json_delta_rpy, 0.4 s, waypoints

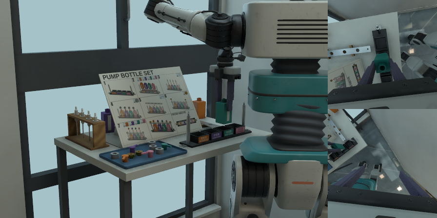R 315 -199 421, 0 0 -100, 0 -100 0, 128. L 357 192 123, 0 0 -100, -74 -67 0, 47. Base. Camera -1310 336 465, 98 6 -21, 6 -100 0

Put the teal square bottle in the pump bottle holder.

{"right": {"position": {"x": 0.2, "y": -0.2, "z": 0.0}}, "left": {"position": {"x": -3.0, "y": 0.2, "z": -3.0}, "rotation": {"roll": 0.1, "pitch": 0.2, "yaw": 0.0}, "grip": 0.29}}
